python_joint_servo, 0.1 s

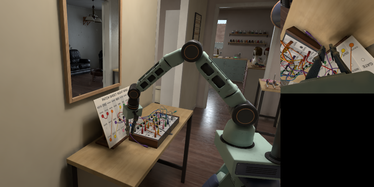R joints 8 38 -6 97 -15 37 54, 567 -181 905, 10 -25 -96, 82 57 -6, 20. Torso joints 362. Base. Camera 430 883 1450, 8 -96 -28, -100 -9 3
arm.servo_j([0.136, 0.668, -0.106, 1.691, -0.266, 0.648, 0.940])
arm.gripper.move(0.020)
torso.move(0.362)
base.move(0.000, 0.000, 0.000)

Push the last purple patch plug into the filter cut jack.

arm.servo_j([0.163, 0.693, -0.091, 1.655, -0.312, 0.683, 0.823])
